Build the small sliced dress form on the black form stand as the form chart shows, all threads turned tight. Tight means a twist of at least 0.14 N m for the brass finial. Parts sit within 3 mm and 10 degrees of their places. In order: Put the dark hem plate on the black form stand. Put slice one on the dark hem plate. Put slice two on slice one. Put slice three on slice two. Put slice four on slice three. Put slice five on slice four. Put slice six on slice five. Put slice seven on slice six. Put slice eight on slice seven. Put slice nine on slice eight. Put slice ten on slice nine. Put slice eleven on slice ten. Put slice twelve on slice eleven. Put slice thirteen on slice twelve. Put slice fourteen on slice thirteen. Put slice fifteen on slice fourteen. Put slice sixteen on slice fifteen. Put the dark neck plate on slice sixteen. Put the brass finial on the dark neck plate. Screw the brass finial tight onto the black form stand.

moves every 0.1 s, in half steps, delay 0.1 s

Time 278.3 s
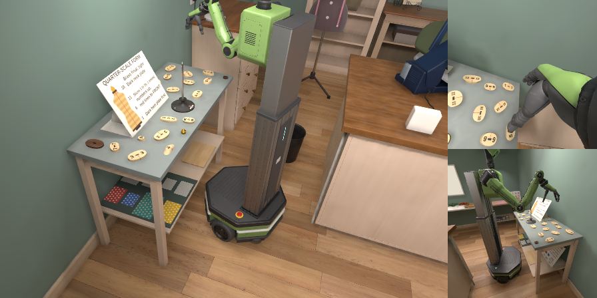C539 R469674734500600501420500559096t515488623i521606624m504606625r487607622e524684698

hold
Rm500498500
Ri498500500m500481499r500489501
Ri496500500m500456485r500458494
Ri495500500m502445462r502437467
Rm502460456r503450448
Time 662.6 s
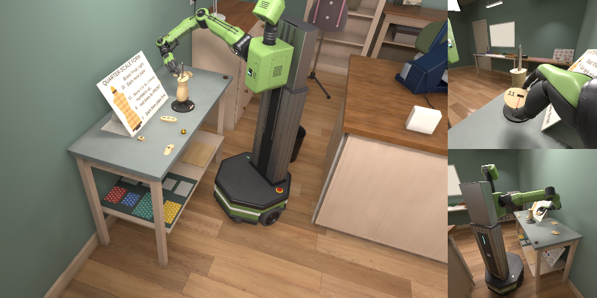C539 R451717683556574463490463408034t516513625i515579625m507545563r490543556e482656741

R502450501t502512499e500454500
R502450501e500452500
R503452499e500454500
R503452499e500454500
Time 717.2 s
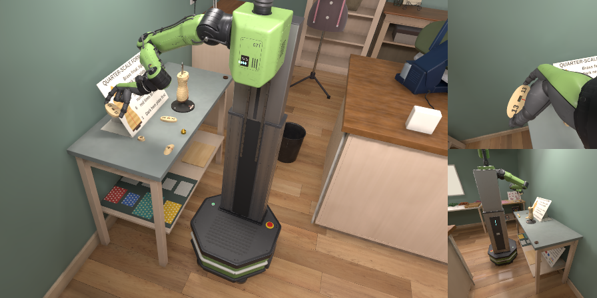C539 R407675523449576460431491572060t515496624i515596625m507545562r490543556e434641595

B500500439
R502500501500500500500 B500500433
B500500427
B500500422
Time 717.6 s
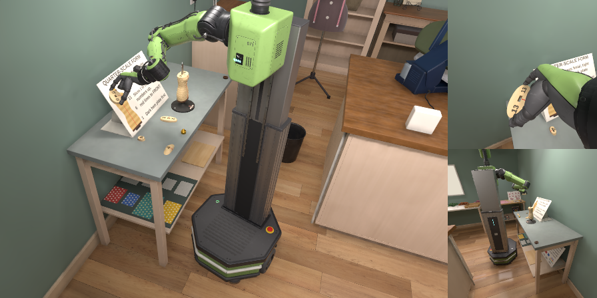C539 R404675550442576471446491584060t515496624i515596625m507545562r490543556e444641615

R501498503 B500500419
B500500416
B500500415
B500500413
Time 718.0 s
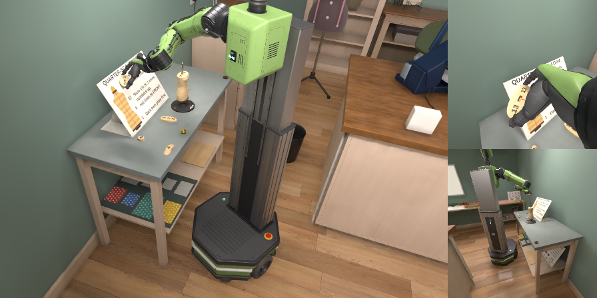C539 R407675584437576485467491594060t515496624i515596625m507545562r490543556e462641638

B500500413
B500500414
B500500417
B500500419
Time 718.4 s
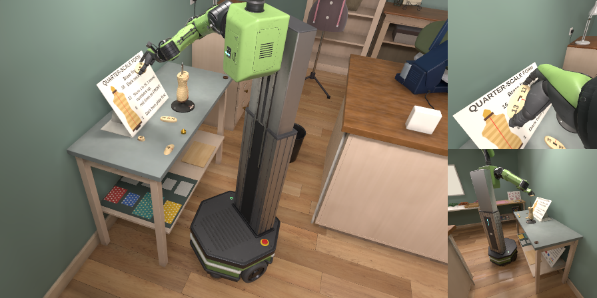C539 R419675617435576501491491599060t515496624i515596625m507545562r490543556e485641655

B500500423
B500500428
B500500434
B500500440
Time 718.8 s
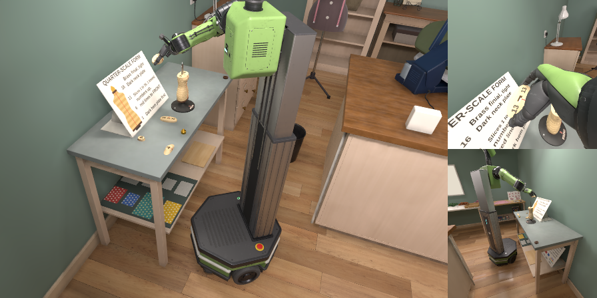C539 R435675641437576515512491599060t515496624i515596625m507545562r490543556e508641665

R498500499 B500500447
B500500454
B500500462
R499498497 B500500471
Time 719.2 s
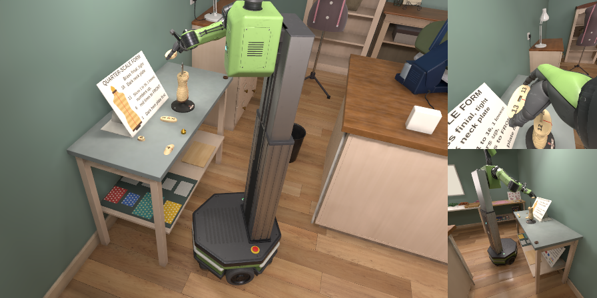C539 R449675656440576523526491596060t515496624i515596625m507545562r490543556e524641669

B500500481
B500500490
hold
R498500499
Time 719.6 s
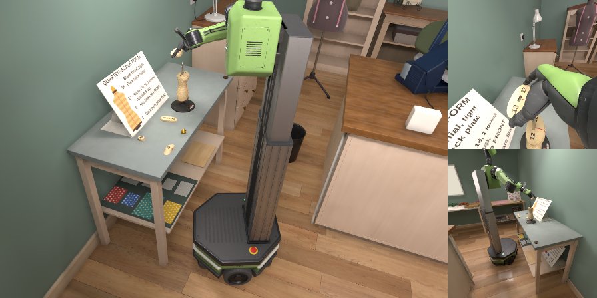C539 R452675659440576526529491595060t515496624i515596625m507545562r490543556e528641670

hold
hold
hold
R528522483495498492500
R550542470491498486500
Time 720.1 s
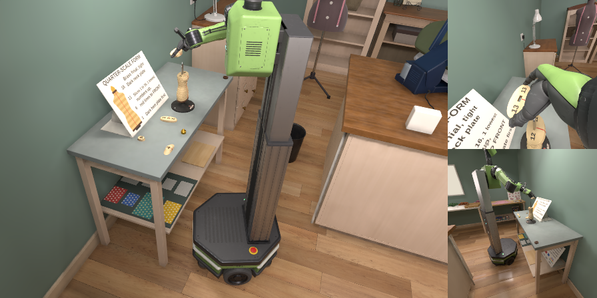C539 R452675659441576525529491595060t515496624i515596625m507545562r490543556e529642669

R542534475492498488500
hold
R501502498
hold
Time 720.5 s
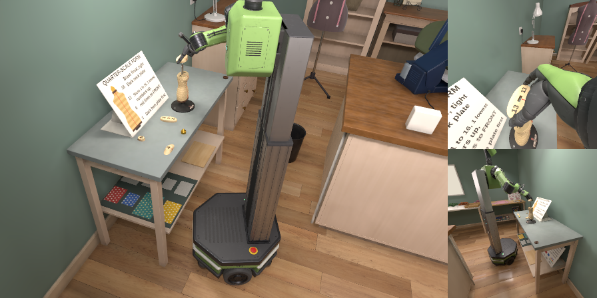C539 R459681655446581521527494596060t515496624i515596625m507545562r490543556e533644668

hold
R502504501499496502500
R503510499499494504500
R503512499498492506500
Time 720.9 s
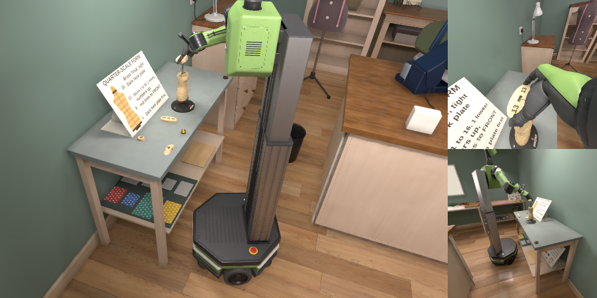C539 R459682655445581520526494596060t515496624i515596625m507545562r490543556e533641670

R500512500496494505500
R500512500
R501510498497500501500
R501508498497500501500
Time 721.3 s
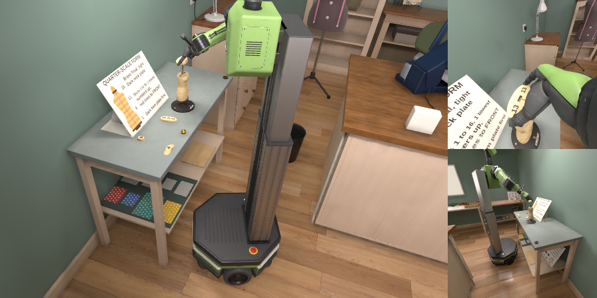C539 R459684655442580516523497597060t515496624i515596625m507545562r490543556e533637671

R501508498
R500510500498500499500
R499510502
R500510500498500499500
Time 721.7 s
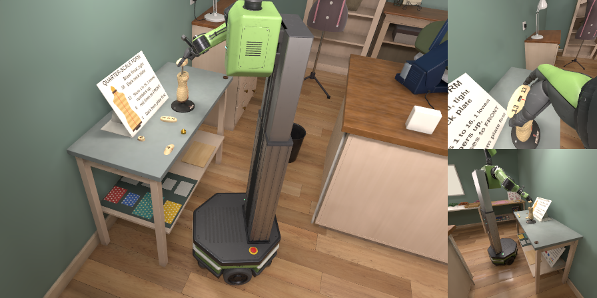C539 R459686655442580515523498597060t515496624i515596625m507545562r490543556e534638671

R500510500
R498510499498500499500
R500510500498500499500
R500510500498500499500
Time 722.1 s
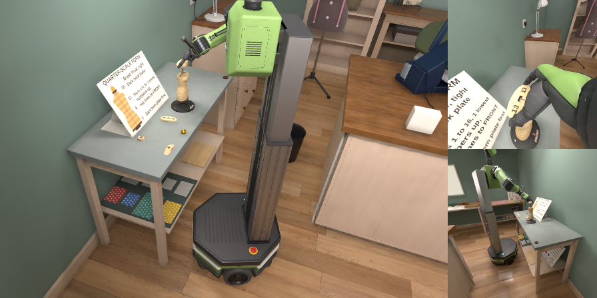C539 R459688655442581514523500597060t515496624i515596625m507545562r490543556e535638671

R498510499498500499500
R498508499
hold
hold
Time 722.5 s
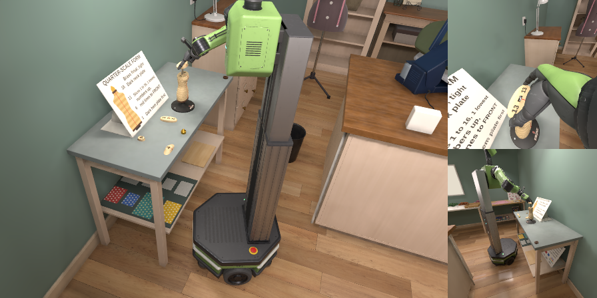C539 R460690655443581513523501597060t515496624i515596625m507545562r490543556e536639670

hold
hold
R500504500
R498516499e500514500
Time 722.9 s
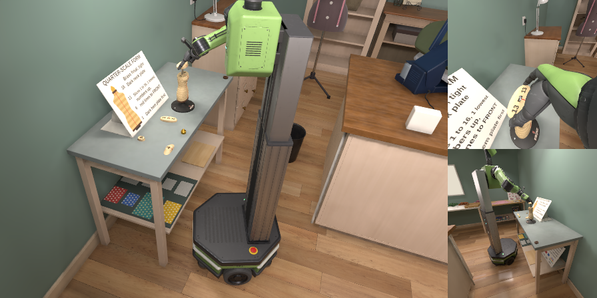C539 R460690655443581513523501597060t515495624i515596625m507545562r490543556e536639670

R498532499e500532500
R498546499e500546500
R498548499e500548500
R498542499e500542500
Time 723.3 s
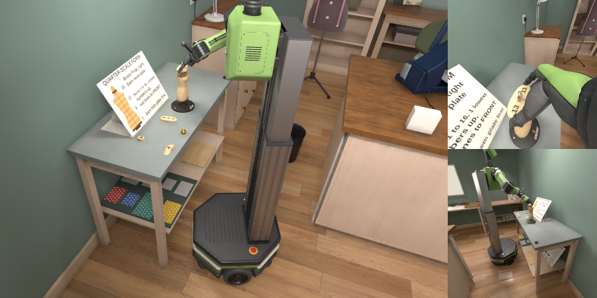C539 R460697655443581513523501597060t514495624i515596625m507545562r490543556e536647670

R498526499e501526498
hold
hold
hold
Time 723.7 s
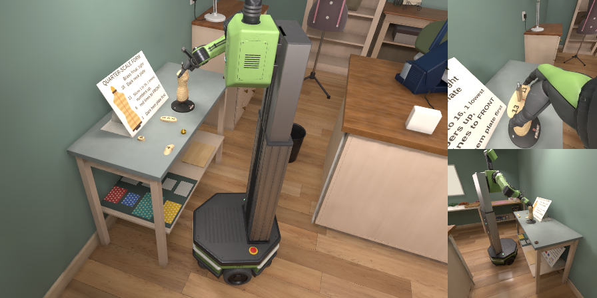C539 R460701655443581513523501597060t514496624i515596625m507545562r490543556e536651670

hold
Rt501510501i500491501
Rt500503501i500497501
R500500500t500499500i500501500
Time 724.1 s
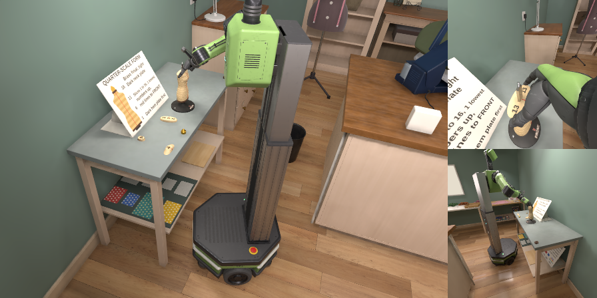C539 R459701655443581513523501597061t514495624i514597625m507545562r490543556e536651670

R503496499t500498500i500502500
R510482495504502500500t500497500i500503500
R519470495508504497500t500496500i500504500
R518470498509508493500t501495499i501506499m500499505r500498504
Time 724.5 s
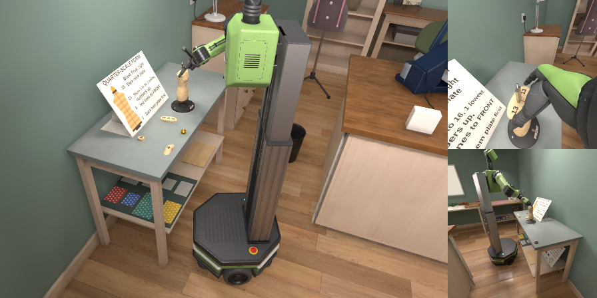C539 R462698654444581516524498597067t514491624i514601625m507545562r490543556e535650671

R509474505511508487500m500498507r500499505
R490468515516498487500i501503499m500499508r500499505
R474458522524486488500m500500506r500499506
R465450525526478489500m500500505r500499505
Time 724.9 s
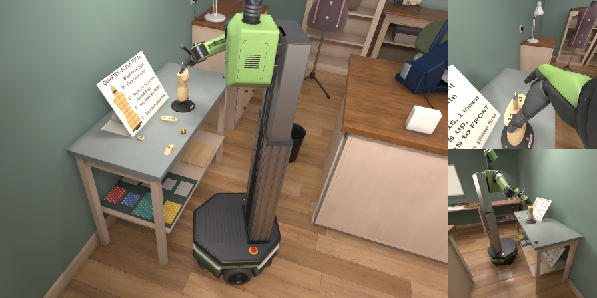C539 R461691657450583524522485596072t515488623i515605624m507544571r490541562e531650671

R462448522528476489500r500499504
R461448517526476489500
R463450513527476487500
R464454510525476484500
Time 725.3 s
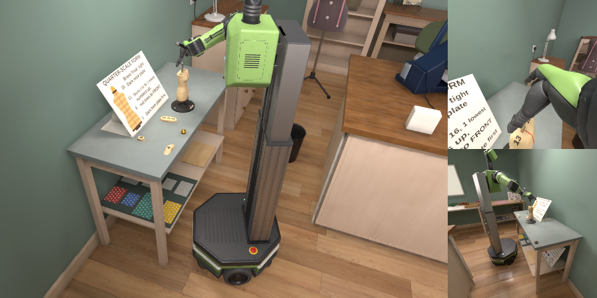C539 R453681661453582532504466594072t515487623i515606624m507543574r490540566e523639675

R466456506525476484500
R466458504524476483500
R469462503524478482500
R471468502523478479500
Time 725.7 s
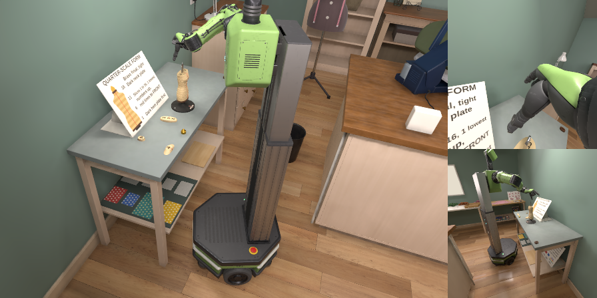C539 R446672663457581539483450585072t515487623i515606624m507543574r490540566e517630677

R474472501521480478500
R477478499520480476500
R479486498520480476500
R482494497516480474500
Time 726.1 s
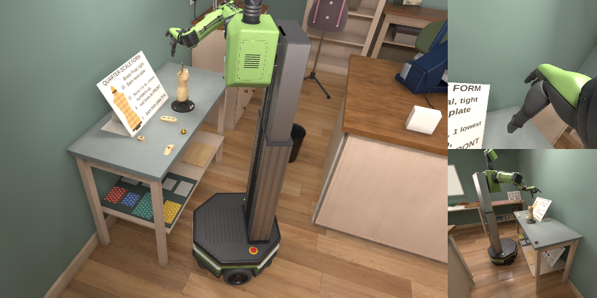C539 R441668663465582546462443573072t515487623i515606624m507543574r490540566e515627677

R484502496515480472500
R488514493512480470500
R491522490510480469500
R493532484505478470500
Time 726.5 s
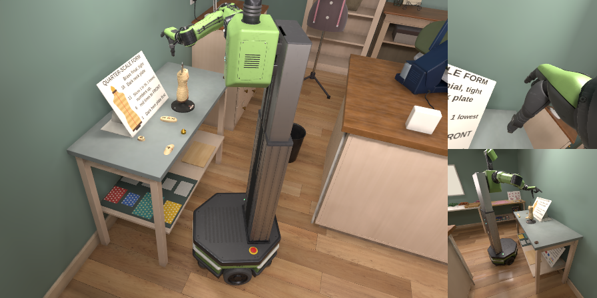C539 R439670662476584549441447561072t515487623i515606624m507543574r490540566e517633676

R493542478503478471500
R494550472498476473500
R492552465494476476500
R494544466495480481500
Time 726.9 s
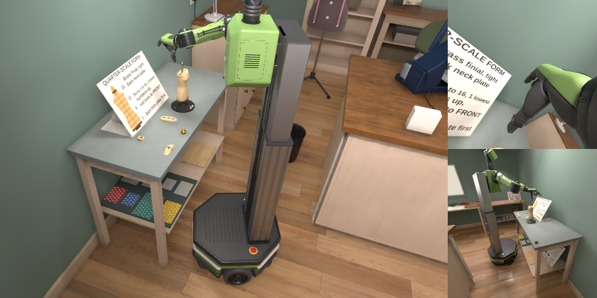C539 R438680656485588546423461550072t515487623i515606624m507543574r490540566e521649672

R494534472494486487500
R498518484497492492500
R498506493
hold
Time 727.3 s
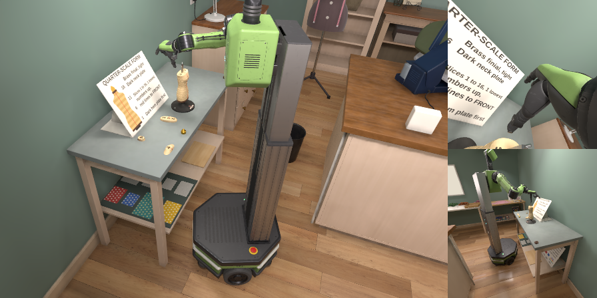C539 R437684653488589543417467545072t515487623i515606624m507543574r490540566e522657668

hold
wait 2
R502500501
hold
hold
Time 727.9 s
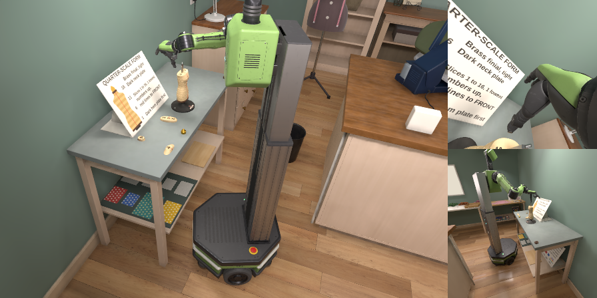C539 R438685653488589543417467545072t515487623i515606624m507543574r490540566e522657668

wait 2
R500496500
R500484500e501480503
R500466500e501460503
R500450500e501446503
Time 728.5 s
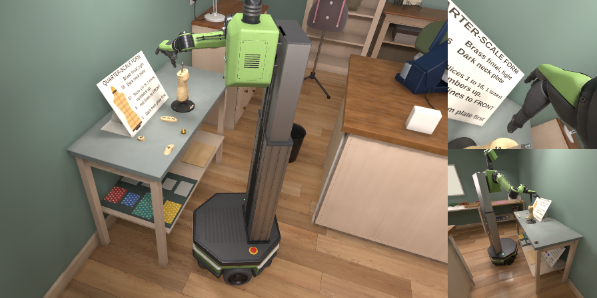C539 R438682653487590543417467545072t515487623i515606624m507543574r490540566e522653668

R503444499e497448503
R500440500e495450502
R500444500e497450501
R499452502e499450502
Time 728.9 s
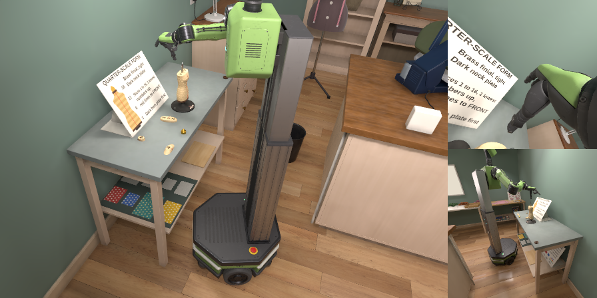C539 R438671652487589543418466545072t515487623i515606624m507543574r490540566e521643668

R502462501e504450501
R502478501e505468504
hold
hold
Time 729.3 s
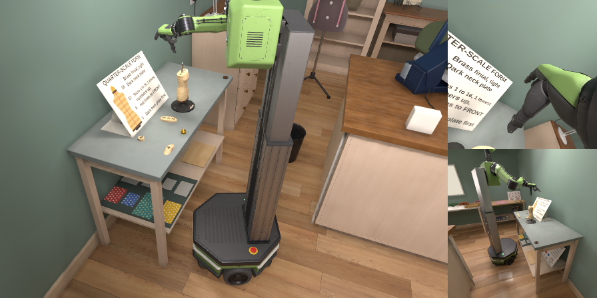C539 R438664652488590543417467545072t515487623i515606624m507543574r490540566e522636668

hold
hold
hold
hold
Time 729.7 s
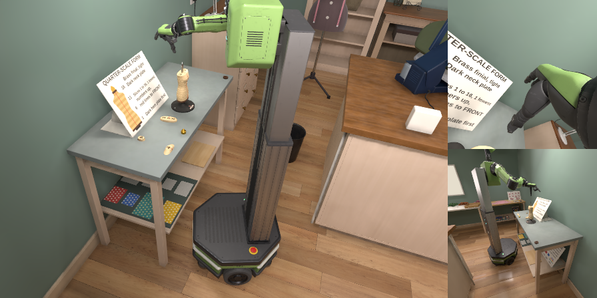C539 R438665653487590543417467545072t515487623i515606624m507543574r490540566e522636668

B500500504
B500500514
B500500523
R496500499 B500500522
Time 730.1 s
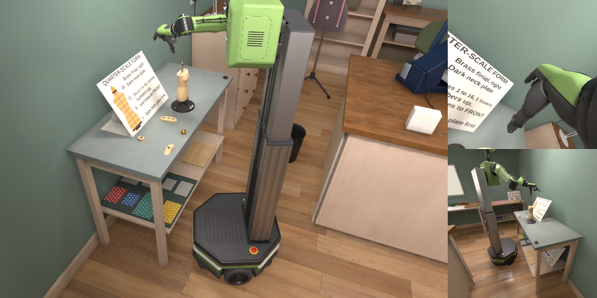C539 R435665649486590542416467543072t515487623i515606624m507543574r490540566e518636667

R498500499
hold
hold
B500500500
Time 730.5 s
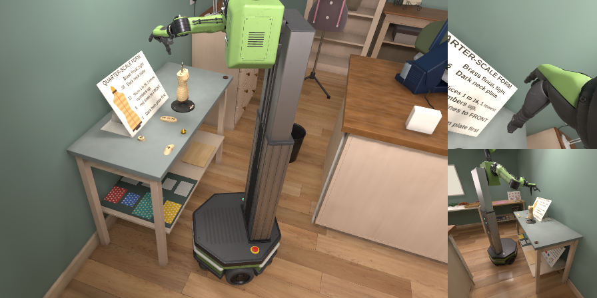C539 R433665647485590542415467541072t515487623i515606624m507543574r490540566e516636667

hold
hold
R498506499502498494500
R499518502505496487500
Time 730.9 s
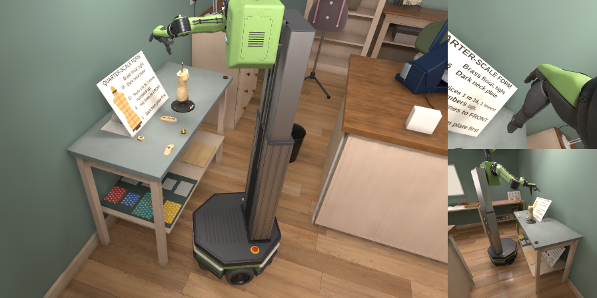C539 R432665647486589542414468540072t515487623i515606624m507543574r490540566e516637666

R500530504509492478500
R498540506513488473500
R497544503512484468500
R497544501513484466500
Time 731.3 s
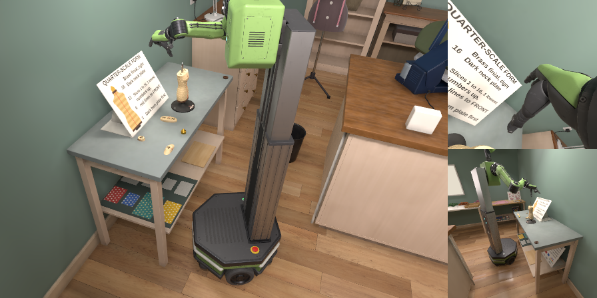C539 R433673648499587549407481531072t515487623i515606624m507543574r490540566e516647660

R500542500511482466500
R500542500511482466500
R498540499511480466500
R497538497509480467500
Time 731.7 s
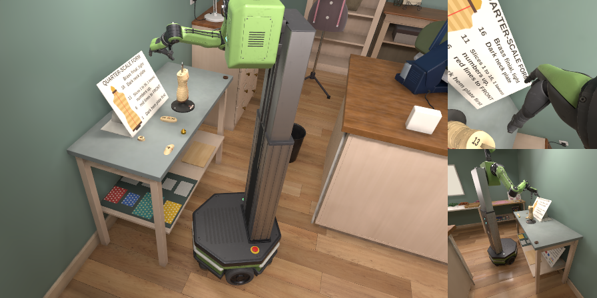C539 R433681648513582556402503518072t515487623i515606624m507543574r490540566e514656651

R500538496508480469500
R500538496508478469500
R500536496508478469500
R498534493506476468500
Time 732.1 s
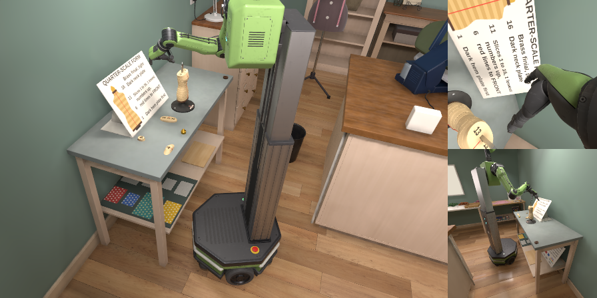C539 R433688648522574564403525504072t515487623i515606624m507543574r490540566e511662644

R498536493506476468500
R497534490503476469500
R497532490503476469500
R497532490503474471500
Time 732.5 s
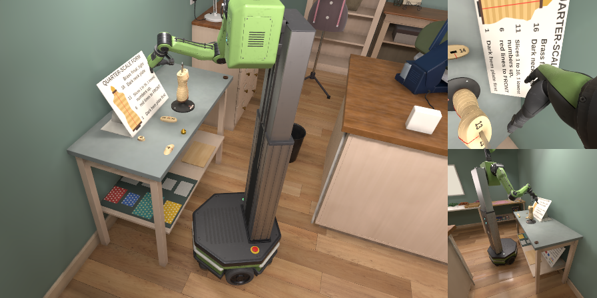C539 R433695647526566570412546489072t515487623i515606624m507543574r490540566e508666637

R499532491503474471500
R500530489501474470500
R498530489501472470500
R499530487500472472500
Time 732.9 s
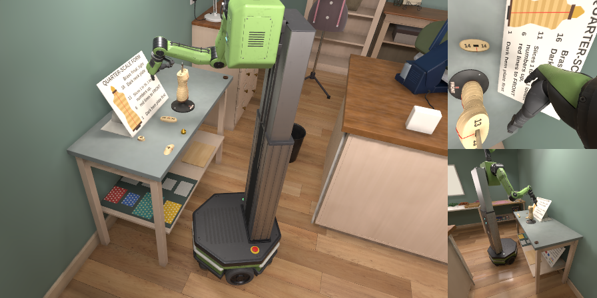C539 R433702645526560576427564474072t515487623i515606624m507543574r490540566e505669631

R499528487500472472500
R498526489498472471500
R496526488498472473500
R499528487498472473500
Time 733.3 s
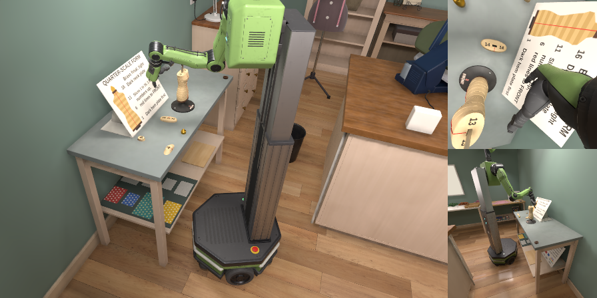C539 R432707643521555580448576461072t515487623i515606624m507543574r490540566e501671626

R499528485498472473500
R499526485495472474500
R500518489496478481500
R500508496
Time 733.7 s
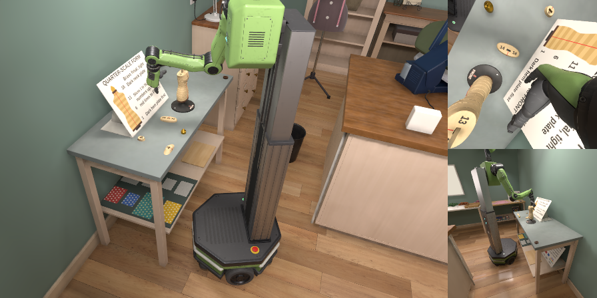C539 R432712640515554583471582452072t515487623i515606624m507543574r490540566e499672621

R499502497499498497500
hold
R500500500500500500500
hold
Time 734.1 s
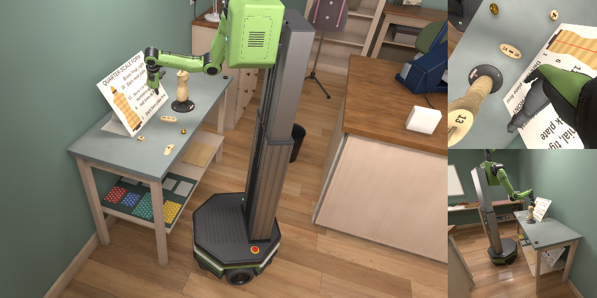C539 R431713640515554583472583451072t515487623i515606624m507543574r490540566e498672621

R501504498500496496500
R501512492497484486500
R501520487495474479500
R499524485494470476500
R499524485492470476500
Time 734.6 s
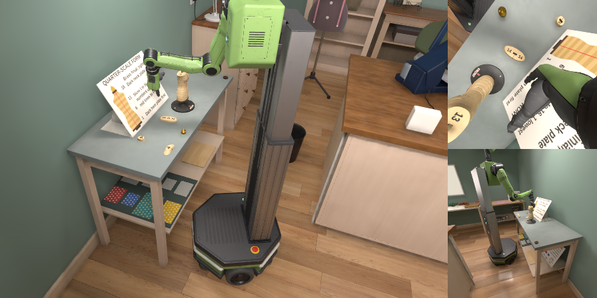C539 R431716638510555583487584447072t515487623i515606624m507543574r490540566e497672618

R499524485492470476500
R501524486492470476500
R501524486490470475500
R502524484490470475500
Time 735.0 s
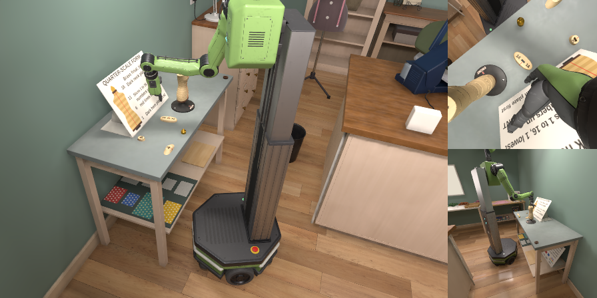C539 R431721636502558581514580442072t515487623i515606624m507543574r490540566e493672614

R503524482490470477500
R502522484490472477500
R504522484489472479500
R505522482487470478500
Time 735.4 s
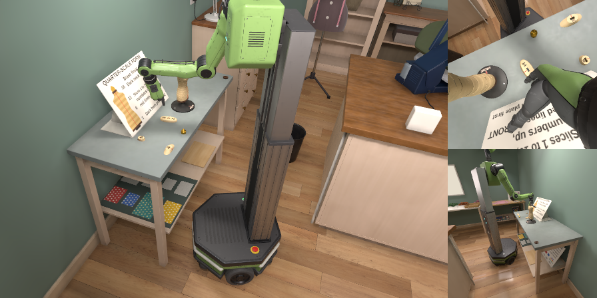C539 R432726632496564577540571442072t515487623i515606624m507543574r490540566e490672611

R507520483487470478500
R507520483485470477500
R508522484485472477500
R508520484485472477500
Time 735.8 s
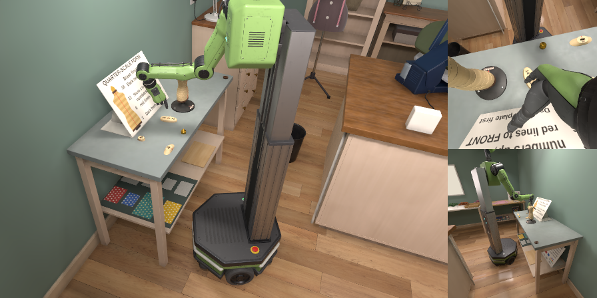C539 R433731628491572569562558447072t515487623i515606624m507543574r490540566e488672608

R508518484485472477500
R510520485483472476500
R513520484483472478500
R513518484483472478500
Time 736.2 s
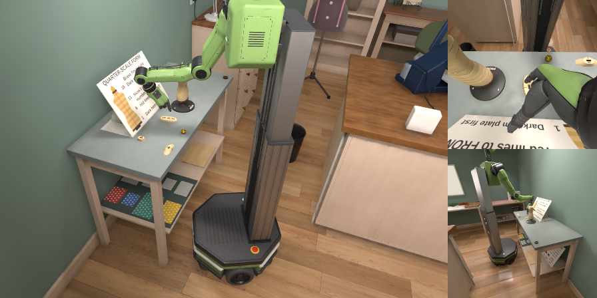C539 R435735625491581558581540456072t515487623i515606624m507543574r490540566e485671606

R513516484483474478500
R514516486481474478500
R516516487481474478500
R518516486481474478500
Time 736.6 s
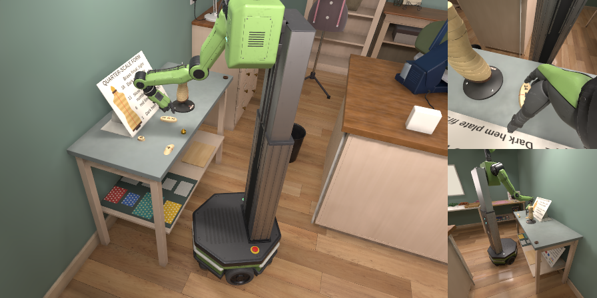C539 R438739621495589546593521469072t515487623i515606624m507543574r490540566e483670604

R518514486479476477500
R520512488480478479500
R516508491485482483500
R513506494489488489500
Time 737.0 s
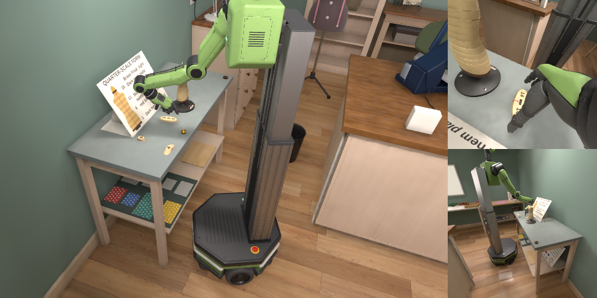C539 R442742618502595533599503484072t515487623i515606624m507543574r490540566e481669602

R505504498
R502502501498498499500
R500500500
hold
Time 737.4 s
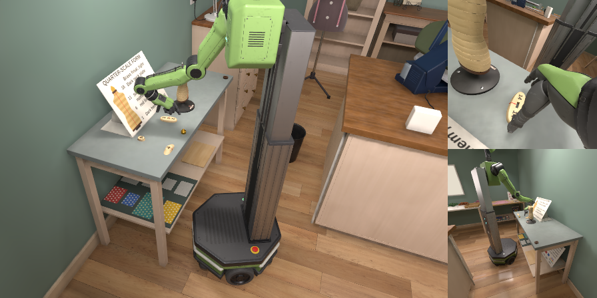C539 R443743618504596529599499488072t515487623i515606624m507543574r490540566e480669602

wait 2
R498500499
hold
R499498497
hold
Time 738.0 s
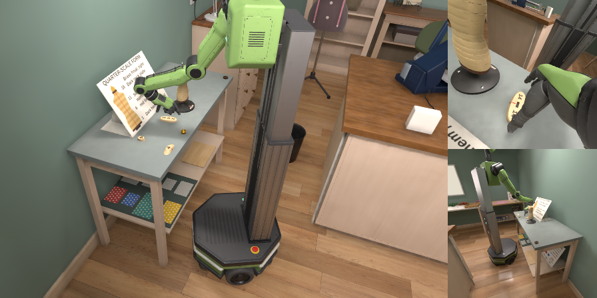C539 R443743618504596529599500488072t515487623i515606624m507543574r490540566e480669602

R500500500
hold
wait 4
R500502500
R500514500e498514499
